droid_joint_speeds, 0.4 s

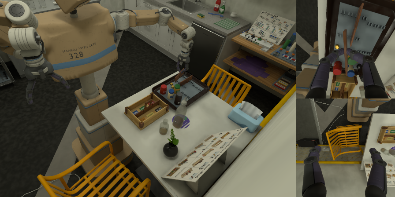R joints 157 29 -132 107 -73 52 65, 337 -278 1406, 0 0 -100, 0 100 0, 126, tips 0 -74 146, 0 74 147. L joints 93 78 -111 72 -71 5 -79, 304 625 1095, 3 1 -100, 96 28 3, 0, tips 0 8 145, 0 -8 146. Torso joints 748. Base. Camera 976 -337 1947, -50 48 -72, 64 77 6

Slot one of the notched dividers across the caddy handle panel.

[0.00, 0.00, 0.00, 0.00, 0.00, 0.00, 0.00, 0.00, 0.000, 0.000, 0.000, 0.000, 0.000, 0.000, 0.12, -0.20, 0.11, 0.68, -0.22, -0.14, 1.51, 1.00, 0.000, 0.000, 0.000, 0.000, 0.000, 0.000, 0.000, 0.000, 0.000, 0.000]
